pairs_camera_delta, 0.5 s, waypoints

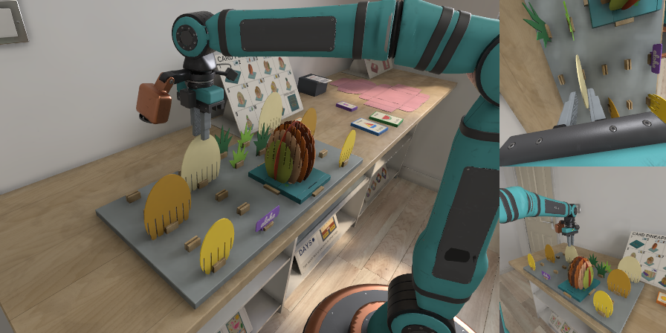R -120 -83 754, -6 84 54, 75 39 -53, 20. Camera 520, 6 -84 -53

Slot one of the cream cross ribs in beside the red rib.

position x=+0 y=+1 z=+1 rotation rx=-0.2 ry=-0.2 rz=+0.3 grip=-15
